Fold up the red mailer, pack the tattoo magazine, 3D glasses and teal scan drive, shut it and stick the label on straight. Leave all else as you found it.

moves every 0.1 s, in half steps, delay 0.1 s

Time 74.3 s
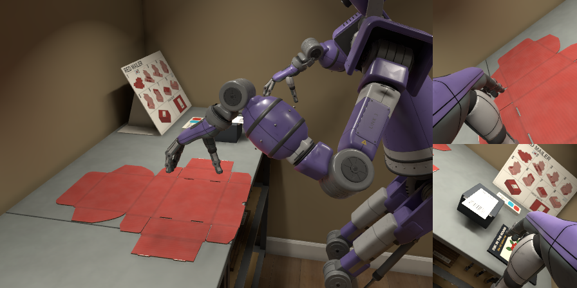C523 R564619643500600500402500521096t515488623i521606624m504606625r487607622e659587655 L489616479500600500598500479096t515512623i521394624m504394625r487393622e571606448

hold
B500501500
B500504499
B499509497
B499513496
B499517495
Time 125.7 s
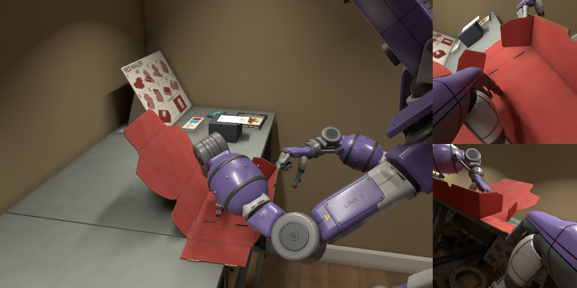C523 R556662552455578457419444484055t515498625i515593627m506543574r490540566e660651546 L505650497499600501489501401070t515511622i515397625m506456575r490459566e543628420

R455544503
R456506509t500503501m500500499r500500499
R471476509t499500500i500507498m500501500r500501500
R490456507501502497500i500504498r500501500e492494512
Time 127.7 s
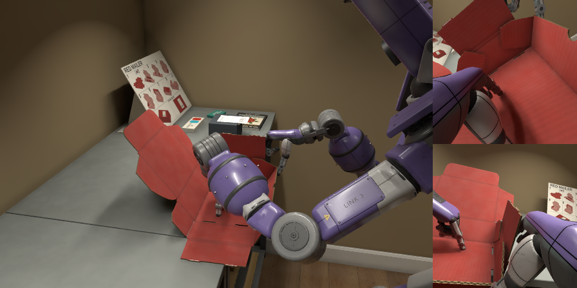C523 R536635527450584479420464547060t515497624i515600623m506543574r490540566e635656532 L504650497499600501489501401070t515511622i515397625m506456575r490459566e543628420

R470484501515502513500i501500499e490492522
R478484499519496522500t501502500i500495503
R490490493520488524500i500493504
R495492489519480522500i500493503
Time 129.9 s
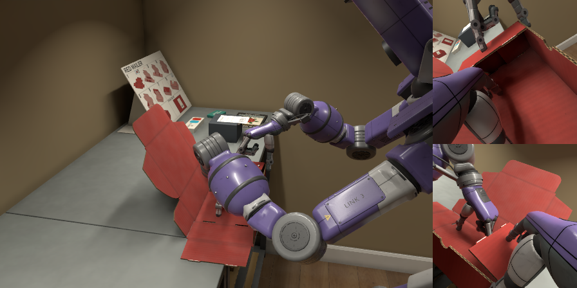C523 R527633522478593469404474489059t516496624i515597626m506543574r490540566e619634564 L505650497499600501489501401069t515511622i515398625m506456575r490459566e543628420

Rt499509501i500493501m500500498r500500498
Rt499513501i500489501m500500497r500500497
Rm500500497r500500497
Rt499513501m500500497r500500497
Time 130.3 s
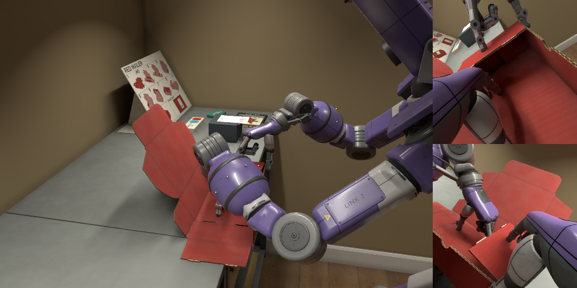C523 R527633521478593469404474489057t516498625i515596626m506544571r490540563e619634564 L505650497499600501489501401069t515511622i515398625m506456575r490459566e543628420

Rt499510501i500491501m500500497r500500497
Rt499507501i500494501m500500497r500500497
Rt499505501i500496501m500500497r500501497
Rt499504501i500497501m500501498r500501499
hold
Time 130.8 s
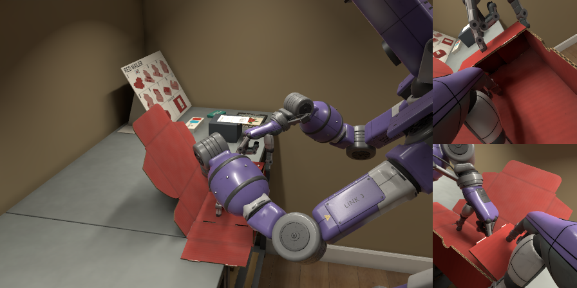C523 R527633521478593469404474489057t516498625i515596626m506544567r490541559e619634564 L505650497499600501489501401069t515511622i515398625m506456575r490459566e543628420

Rt499506501i500495501m500500501
Rt500511501i501491501m500500499r500501500
Rt500512501i501489502m500500498r500501498
Rm500500497
Rm500501498r500501498 L500514491
Ri500489501 L498488490501500497500
Rt499512501m500500499r500501499 L495460489502494499500
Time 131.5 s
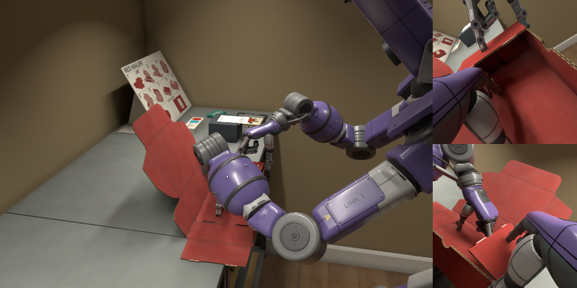C523 R527633521478593469404474489057t516498625i515596626m506545564r490543557e619634564 L505650496499600500489500401066t516509623i516400625m506456575r490459566e542627419

L493438485504486500500t499499501
Rt499508500i500493501m500500499 L494432481508478498500t497499502i499493499
Rt499504500i500495501 L492432477511470499500t497501501i498490498
Rt499501500i500497500m500500501r500499501 L491430480511466499500i498491498
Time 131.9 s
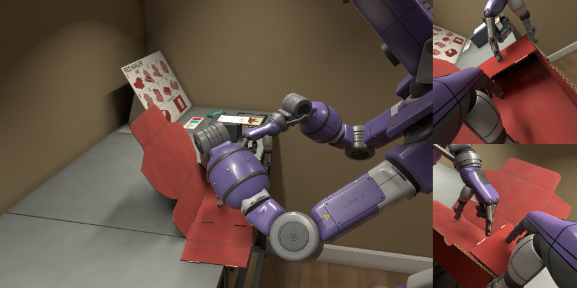C523 R526634521479593469404475489050t516504625i515594626m506545563r490544556e619634564 L503637493499600505502505400064t516509624i516403626m506456575r490459566e541625415

Rt499499500i500499500m500499503r500499502 L491430484511466499500t499499500i499498499
Rt499498500m500499504r500498503 L491428489512466501500
Ri500499500m500499504r500499503 L490428492512466503500i500502500
Rt500497500i500500499m500500504r500499503 L489430494511466504500t500497501i500504501
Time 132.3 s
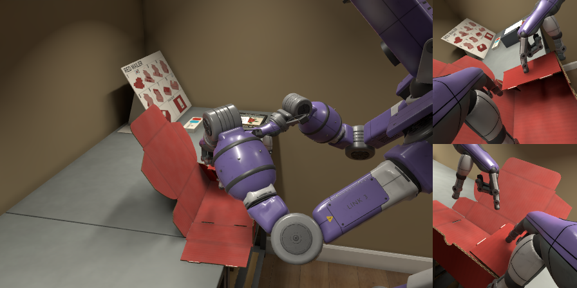C523 R526634521480593469404475489052t515502625i515594626m506544566r490542559e619634564 L501621490496599513527513405065t515508624i515399625m506456575r490459566e540622412

Rm500500504r500499503 L488434497509466505500t500492502i500508502m500500498r500500499
Rt500496499i500502500m500500506r500499505 L487436501509466505500t500496500i500502500m500500499r500501500
Rr500499505 L486438504509468505500t500492501i500508501m500500499r500500499
L488454503506476504500t500502499i500499499m500500501r500500501
